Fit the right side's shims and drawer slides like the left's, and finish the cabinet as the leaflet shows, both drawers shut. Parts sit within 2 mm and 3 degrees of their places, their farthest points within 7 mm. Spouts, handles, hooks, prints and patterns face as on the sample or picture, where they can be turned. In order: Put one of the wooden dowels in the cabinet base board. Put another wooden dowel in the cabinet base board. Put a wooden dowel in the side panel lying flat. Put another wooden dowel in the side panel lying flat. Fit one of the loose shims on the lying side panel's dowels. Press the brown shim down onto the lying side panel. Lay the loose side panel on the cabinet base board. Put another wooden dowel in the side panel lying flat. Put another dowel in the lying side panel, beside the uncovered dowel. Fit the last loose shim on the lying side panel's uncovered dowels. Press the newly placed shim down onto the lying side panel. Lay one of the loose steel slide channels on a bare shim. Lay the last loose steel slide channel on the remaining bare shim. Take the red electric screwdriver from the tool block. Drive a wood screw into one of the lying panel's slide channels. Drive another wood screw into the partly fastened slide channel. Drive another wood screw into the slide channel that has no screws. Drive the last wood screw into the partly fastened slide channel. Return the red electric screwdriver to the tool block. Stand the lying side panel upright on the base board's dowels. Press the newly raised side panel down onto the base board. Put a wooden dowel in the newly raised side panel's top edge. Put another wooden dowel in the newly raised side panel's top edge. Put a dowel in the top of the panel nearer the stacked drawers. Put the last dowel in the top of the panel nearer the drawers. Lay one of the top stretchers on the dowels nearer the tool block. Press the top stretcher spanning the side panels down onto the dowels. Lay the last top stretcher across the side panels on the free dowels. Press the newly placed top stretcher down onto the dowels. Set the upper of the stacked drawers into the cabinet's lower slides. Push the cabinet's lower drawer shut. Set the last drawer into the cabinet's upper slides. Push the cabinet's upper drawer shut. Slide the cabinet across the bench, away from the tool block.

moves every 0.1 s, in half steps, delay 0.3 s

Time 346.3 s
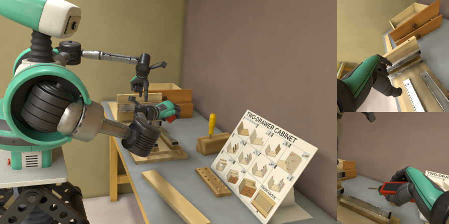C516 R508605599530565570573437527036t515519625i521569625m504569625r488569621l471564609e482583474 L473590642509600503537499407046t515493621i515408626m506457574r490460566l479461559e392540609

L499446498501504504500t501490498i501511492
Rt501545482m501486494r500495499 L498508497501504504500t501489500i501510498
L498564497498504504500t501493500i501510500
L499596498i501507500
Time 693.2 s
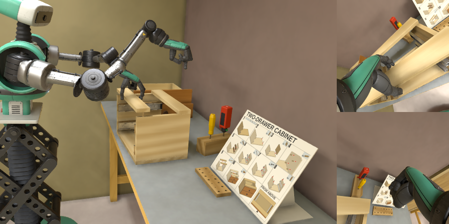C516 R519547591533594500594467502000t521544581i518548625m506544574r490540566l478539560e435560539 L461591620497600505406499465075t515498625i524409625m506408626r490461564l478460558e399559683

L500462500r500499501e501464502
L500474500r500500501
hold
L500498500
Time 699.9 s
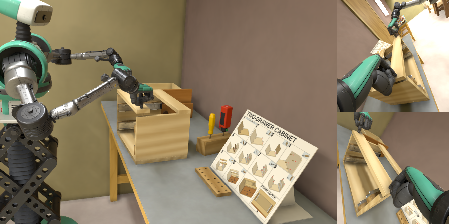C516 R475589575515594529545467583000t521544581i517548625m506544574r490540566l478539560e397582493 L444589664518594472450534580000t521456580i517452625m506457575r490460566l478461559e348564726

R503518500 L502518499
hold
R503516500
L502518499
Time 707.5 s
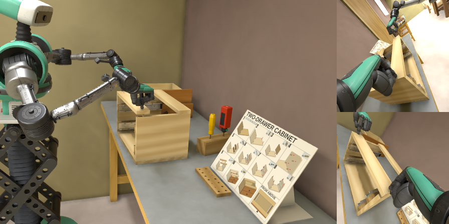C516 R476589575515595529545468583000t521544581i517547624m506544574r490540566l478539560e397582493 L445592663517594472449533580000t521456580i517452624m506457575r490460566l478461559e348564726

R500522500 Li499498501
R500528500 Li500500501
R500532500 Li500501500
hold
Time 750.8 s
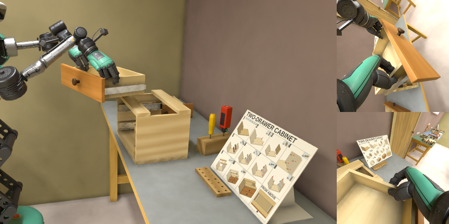C516 R442562575534591525562499422004t515537624i523556625m507556625r490543556l478541551e359561527 L398562629532591527435500576004t514463624i520445625m504444625r490457556l478458551e335542710

R404516462500512500500e432476436 L427518482501512502500i496516493e492502513
R423542467501514502500e435478446 L446544488501512502500
R448566477501514502500 L473566498500512500500
R476584488500512503500 L500584507500512500500t502471486
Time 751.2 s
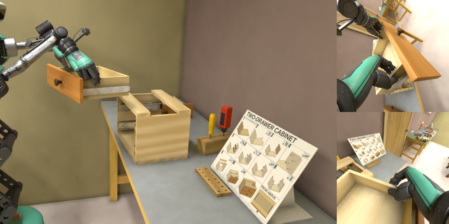C516 R423564567536590523557498418004t515537624i523556625m507556625r490543556l478541551e346558514 L383565625534591524441501581004t516463624i524444625m504444625r490457556l478458551e333543712

R498588497498510501500 L520588513500510500500
R506590501498510501500 L526590515501510502500
R507588502500510500500 L528590517500510500500
R506586501500510500500 L526590515500510500500e485542514
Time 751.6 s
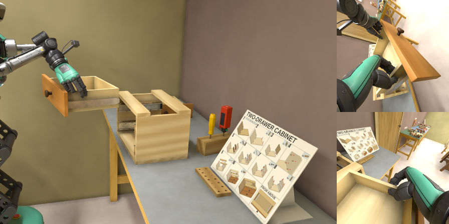C516 R416580564538590520549498413004t515537624i523556625m507556625r490543556l478541551e339557509 L381580625537590522448501585004t515463624i522444625m504444625r490457556l478458551e331551716

R506586501500510500500 L526590515502508499500e487538510
R506588501500510500500 L528588514502508499500e489538506
R505590504500510500500 L529592516500510500500t501471486e490542503
R507588502500510500500 L531590514500510500500e490538503
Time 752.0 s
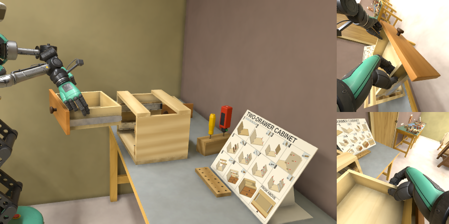C516 R418601565539590516542498409004t515537624i523556625m507556625r490543556l478541551e340562510 L388601628538590520454500589004t515463624i522444625m504444625r490457556l478458551e329560719

R505584504502510499500 L529588516499508498500e490536500
R504576505502508499500t505529486m498486493 L524580512500508497500e494532495
R502566503500506500500 L521568512502506499500e495526494
R501552502500504500500 L515554506500504500500e497520492
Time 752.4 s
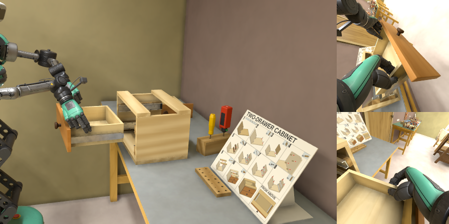C516 R420618565541590514537498407004t515537624i523556625m507556625r490543556l478541551e342569513 L394618630539591517460500592004t515463624i522444625m504444625r490457556l478458551e327568719

R500536500500504500500t506529486m502488494 L508540504500502500500
R498518501 L504520502
hold
Rm499486493 L498498501t500471487
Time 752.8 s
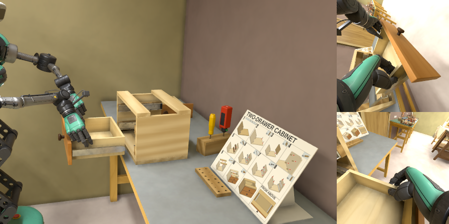C516 R421630565541590513533498406004t515537624i523556625m505556625r490543556l478541551e343574516 L397631632540590516463500593004t515463624i522444625m504444625r490457556l478458551e326573718

hold
hold
hold
hold
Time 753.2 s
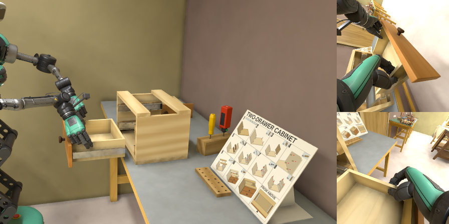C516 R421631565541590512533498406004t515537624i523556625m505556625r490543556l478541551e343575517 L397631632540590516463500593004t514463624i522444625m504444625r490457556l478458551e326573718

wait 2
R504496502 L504496502
R514496505 L512494506
R518496507502500499500 L518494507
R515496506 L515496506502500499500
R512496506 L512496506
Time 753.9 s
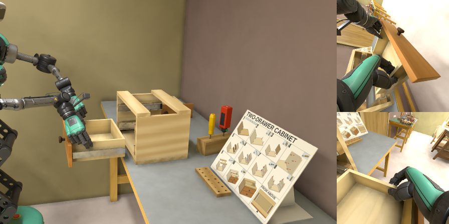C516 R422631566541590512533498406004t515537624i523556625m505556625r490543556l478541551e344575517 L398631632540590516463500593004t514463624i522444625m504444625r490457556l478458551e326573717

R509494506 L508494504t499471486
R505494504 L505494504
L501496502
hold
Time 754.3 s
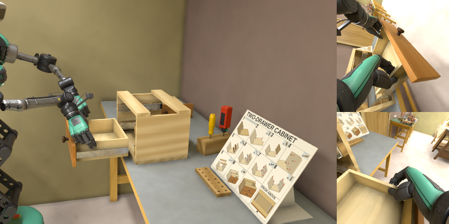C516 R426630567541590513533498406004t515537624i523556625m505556625r490543556l478541551e345577519 L402631634540590517463499593004t514463624i522444625m504444625r490457556l478458551e327573717

hold
hold
hold
R497498500 L497496500
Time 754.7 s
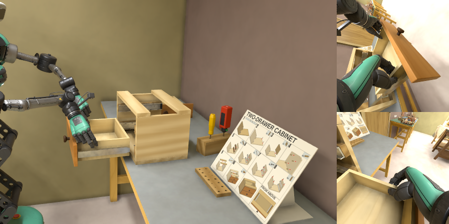C516 R426630567541590513533498406004t515537624i523556625m505556625r490543556l478541551e345577519 L402631634540590517463499593004t514463624i522444625m503444625r490457556l478458551e327572717

hold
L497496500
hold
Rt504528487i498485493m500487493
hold
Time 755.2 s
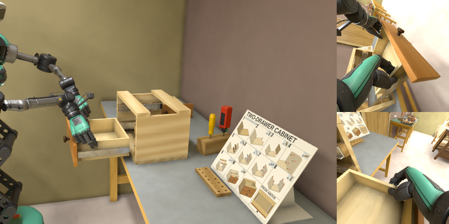C516 R426631567541590513533498406004t515537624i523556625m505556625r490543556l478541551e345577519 L402631634540590517463499593004t514463624i522444625m503444625r490457556l478458551e327572717

R505496504 L505498504
R509494506 L509498506
R508494507
L501496502
R498498501499498498500
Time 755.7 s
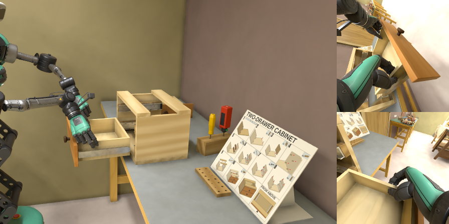C516 R427630568541590513533499406004t516537624i525556625m506556625r490543556l478541551e346577520 L403631634540590517463499593004t514463624i522444625m503444625r490457556l478458551e327572717

hold
Lt498471486
L500498500
R504496502 L504498502
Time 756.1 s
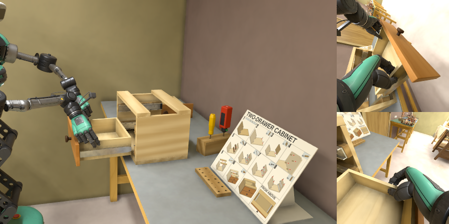C516 R428630568542590513534498406004t516537624i525556625m506556625r490543556l478541551e346578520 L403631635540590517463499593004t514463624i522444625m503444625r490457556l478458551e327572717

R508496504501500502500 L508496504
R512496506 L512496506
R511496504 L515496506498502501500
R511496504 L514496505
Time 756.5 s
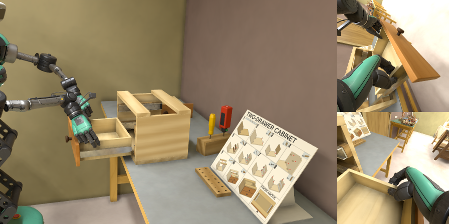C516 R428630569541590513534498406004t516537624i525556625m506556625r490543556l478541551e347578521 L404631635540590517463499593004t514463624i522444625m503444625r490457556l478458551e327572716

R509496506500502500500 L511496504
R505496504 L505496504
R501496502500500500500 L501496502
hold
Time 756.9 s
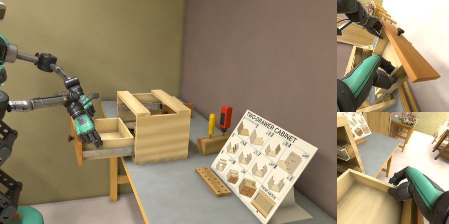C516 R431630570541590513533499406004t516537624i525556625m506556625r490543556l478541551e348579523 L408631636540590516464500593004t513463624i522444625m503444625r490457556l478458551e328572716

hold
R509496506 L508498504
R522496509 L522498509
R527498512 L528496511
R527498512t505529486m499486493 L526496511
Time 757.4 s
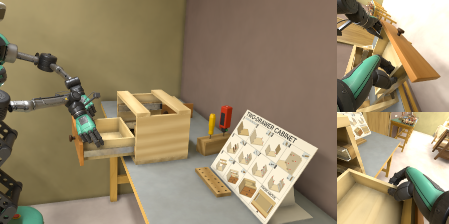C516 R432630570541590513533499406004t516537624i525556625m506556625r490543556l478541551e349580524 L408631636540590516464500593004t513463624i522444625m503444625r490457556l478458551e328571715

R523496510 L522496509
R516494508500498500500 L516496508
R509496506 L508496504
hold
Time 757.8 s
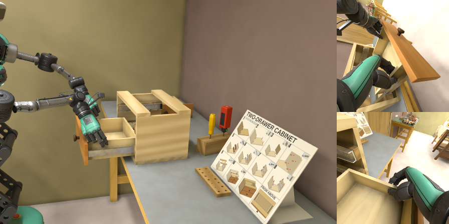C516 R438631572541591513533499406004t516537624i525556625m507556625r490543556l478541551e352581528 L414631639540590515464500593004t513463624i522444625m503444625r490457556l478458551e330571713

R498496501499500498500
Lt497471486
hold
R500496503 L498496501
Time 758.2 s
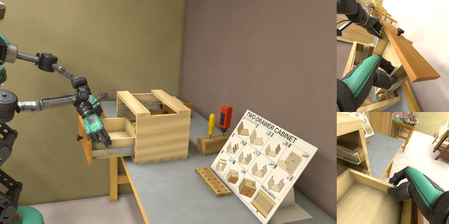C516 R439631572540591513534499406004t517537624i525556625m507556625r490543556l478541551e352582529 L415631639540590515464500593004t513463624i522444625m503444625r490457556l478458551e330571713

R512496506 L512496506
R524496512 L526496511
R531496514e521500524 L532496513
R534498515e520500527 L532498513
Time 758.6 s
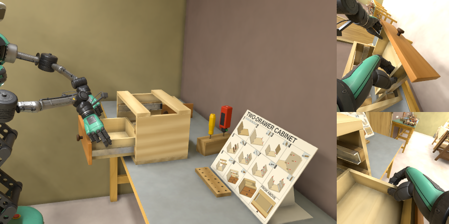C516 R440630573541591513533498406004t517537624i525556625m507556625r490543556l478541551e353582530 L416631639540590515463500593004t513463624i522444625m503444625r490457556l478458551e330571712

R534496515e519500528 L532496513
R531494514 L532494513
R529496516 L531496514
R529498516 L530496513
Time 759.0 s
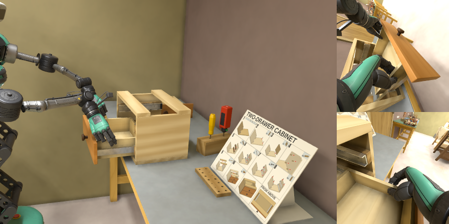C516 R447631575540591512533498406004t517537624i525556625m507556625r490543556l478541551e357582536 L423631642540591515464500593004t513463624i522444625m503444625r490457556l478458551e332571709

R527498512 L528496511
R521496512 L522496509
R510496507 L512496506
L501496502502498499500
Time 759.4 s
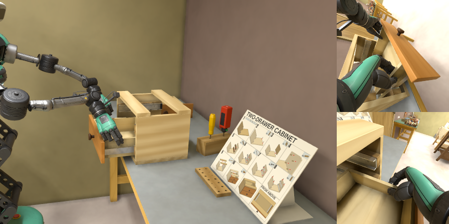C516 R453630578540591512533498406004t517537624i525556625m507556625r490543556l478541551e360583542 L429631644539591515464500593004t513463624i522444625m503444625r490457556l478458551e334572704

R497496502
hold
R497498502t503521491i496488495m498489494 L498496501t497478490i499513495m502512494
Rt501507498i499496499m499496499 Lt499492497i500504498m501504498
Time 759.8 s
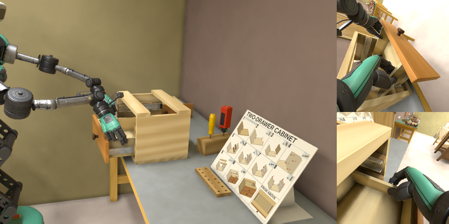C516 R456630579541591513533498406004t517537624i525556625m507556625r490543556l478541551e361583544 L432631645540590516463500593004t513463624i522444625m503444625r490457556l478458551e335572703

Rt500499500i501500500m501500500 Lt500501500i499500500m499500500
Ri501501500m501501500 Lt500501500i499499500m499499500
Rt500499499i500502499m500501499 Lt500501500i499498500m499498500
Rt500498499i500502499m500502499 Lt500501500i500498500m499498500
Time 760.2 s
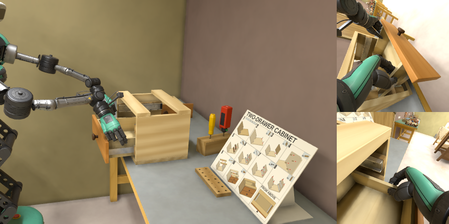C516 R456630579541590513533498406007t516536624i525558626m507558626r490543556l478541551e361583544 L432631645540590516463500593007t513465624i523443625m504443626r490457556l478458551e335572703

Rt500494500i500505499m500505499r500499501l500499501 Lt500505500i500494500m499494500r500501501l500501501
Rt499489501i499511500m499511499r500499504l501498503 Lt501510500i501489500m501490500r500501502l500501504
Rt499489501i498511500m499511500l501498505 Lt502511500i501489500m502489500r500502506l500501503
Ri499507500m499507500r500499507 Lm503493500r500501504l501502503
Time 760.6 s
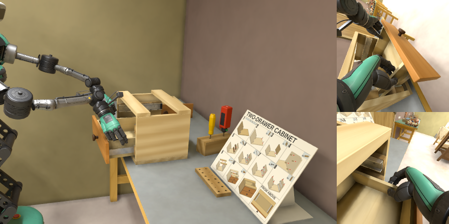C516 R456630579541590513534498406011t516535623i526561625m508561626r490543556l478541551e361583544 L432631645540590516463500593011t513466624i522441626m503441626r490457556l478459551e335571703

Ri499502500 Lt501503500r500501506l501502503
Rr500499504l500500502 Lr500501505l501501503
Rr500500502 Lr500501503
Rl500500502 Lr500500502l500500502
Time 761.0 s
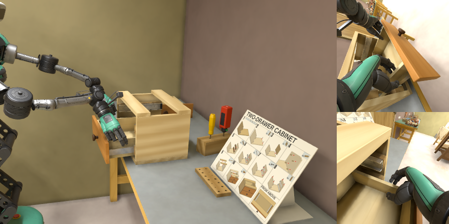C516 R456630579541590513534498406034t515523624i524572625m507572625r490541563l479539556e361583544 L432631645540590516463500593033t515478624i523429626m506429626r490459562l478461556e335572703

Rr500500501
Rl501500502
hold
hold
hold
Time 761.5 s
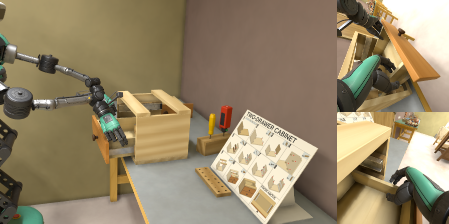C516 R456630579541590513534498406034t515522624i524572625m506572625r490540566l479539559e361583544 L432631645540590516463500593034t515478624i523429626m506429626r490460566l478462559e335572703

hold
hold
L500500500
R503500500 L503500500
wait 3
R500474500 L500472500
R500446500500498503500 L497446500e504468515
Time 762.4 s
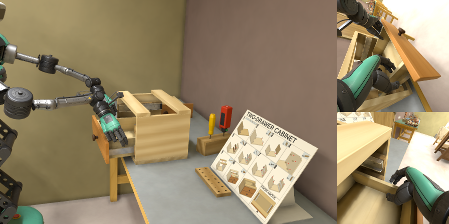C516 R456630579541590513533498406034t515522624i524572625m506572625r490540566l479539559e361583544 L432631645540590516463500593034t515478624i523429626m506429626r490460566l478462559e335572702

R502418499498488504500 L489422496502500493500
R502406499496476508500 L476420488505500486500
R502406499494468512500e505458474 L446442471508500481500
R503410500494466512500m500499500e509454478 L415474453510502477500
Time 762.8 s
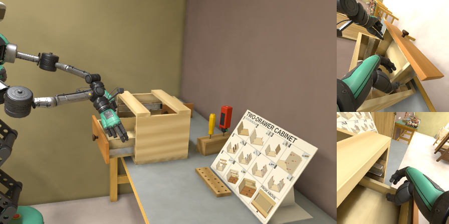C516 R456619579538591514539498408034t515522624i524572625m506572625r490540566l479539559e362580542 L431619645543589517463500593034t515478624i523429626m506429626r490460566l478462559e335566706

R504416499492466513500e505462484 L400504443511502474500
R504420499491466512500e504468489 L404520445510502473500
R504420499491466512500e505468494 L425550456510500473500
R503422500490466510500e508464497 L448576471508500474500
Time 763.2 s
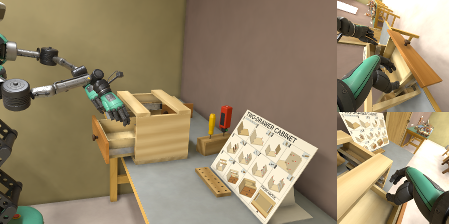C516 R456603579527595517557498418034t515522624i524572625m506571625r490540566l479539559e363571538 L417614637555580522463499593034t515478624i523429626m506429626r490460566l478462559e331563715

R503422500490466510500 L474584485508500477500
R504422502489466508500 L491572494507502482500
R504420502489466508500 L499542498
R502420503488466507500 L500514500
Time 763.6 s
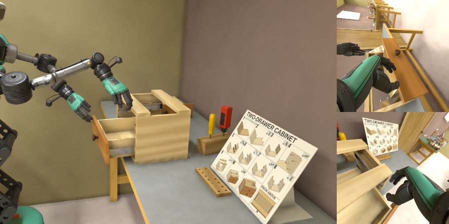C516 R456587579515598516576499435034t515522624i524572625m506571625r490540566l479539559e364564537 L406627631569568527463500593034t515478624i523429626m506429626r490460566l478462559e327577714

R501422502488466507500 L500500500
R501422502488466507500
R501422502486466505500
R501422504485466504500
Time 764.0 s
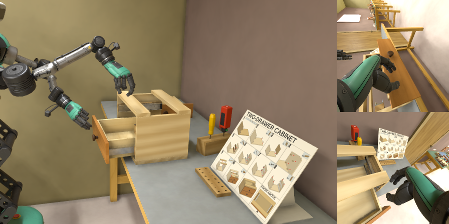C516 R456571579506599510589499455034t515522624i524572625m506571625r490540566l479539559e367557539 L406633631571564528464500593034t515478624i523429626m506429626r490460566l478462559e325581713

R500422503485466504500
R498424501487466502500
R492432499486466501500
R482440499486466501500
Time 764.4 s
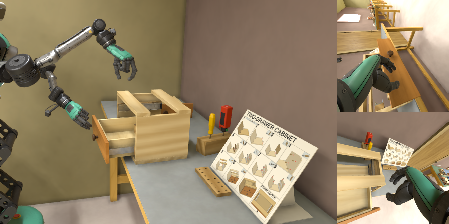C516 R456555579501600501598499478034t515522624i524572625m506571625r490540566l479539559e369549544 L406633631571564528464500593034t515478624i523429626m506429626r490460566l478462559e325581713

R469450496486466501500e491474484
R460460493487466500500e488486474
R449474488486466498500e485502464
R440482487486466498500e478510454
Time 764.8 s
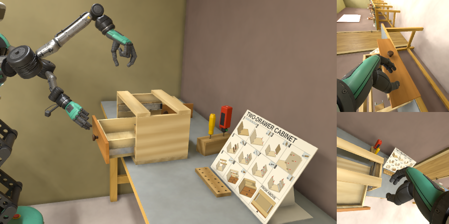C516 R452542579501600492600499503034t515522624i524572625m506571625r490540566l479539559e369542545 L406633631571564528464500593034t515478624i523429626m506429626r490460566l478462559e325581713

R433494487486466498500e473516448
R433500487488468497500e469516446
R457506492492480499500
hold
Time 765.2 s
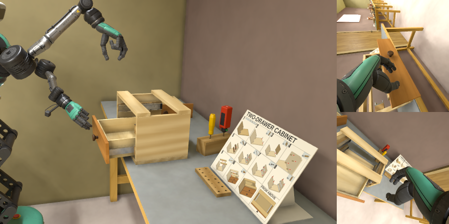C516 R441538576506598482596499527034t515522624i524572625m506571625r490540566l479539559e365544536 L406632631571564528464500593034t515478624i523429626m506429626r490460566l478462559e325581713

hold
R501500502501500502500
hold
hold
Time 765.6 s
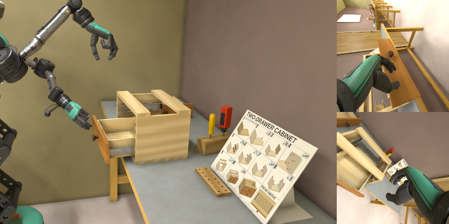C516 R435539575509597479593499536034t515522624i524572625m506571625r490540566l479539559e362545531 L406633631571564528464500593034t515478624i523429626m506429626r490460566l478462559e325580713

hold
R500500500
R492506499497492500500
R471516494492480496500
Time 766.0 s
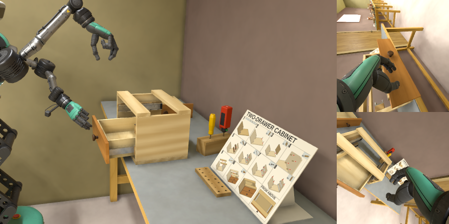C516 R435539575509597479593499536034t515522624i524572625m506571625r490540566l479539559e362545531 L406633631571564528464500593034t515478624i523429626m506429626r490460566l478462559e325580713

R458528491490470493500
R458540491490466493500
R470552493488466494500
R480562497487466492500
